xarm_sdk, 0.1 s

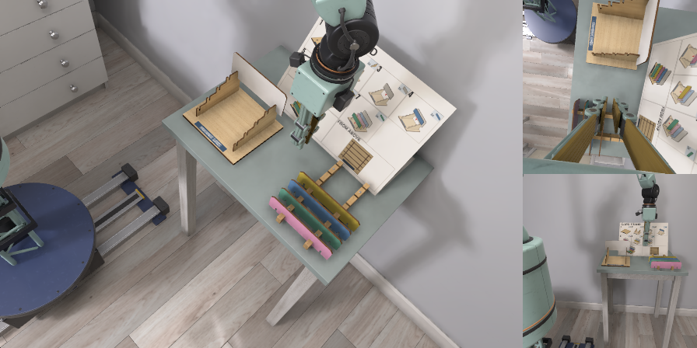R 640 -570 158, 0 2 -100, 100 -1 0, 14. Base. Camera 86 -821 947, 44 26 -86, 69 -71 14
arm.set_servo_cartesian([640.2, -570.1, 157.8, -179.9, -1.1, 89.6])
arm.set_gripper_position(68)
base.move(0.0, 0.0, 0.0)

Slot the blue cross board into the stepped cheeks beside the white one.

arm.set_servo_cartesian([621.0, -626.2, 142.3, -180.0, 0.0, 89.5])
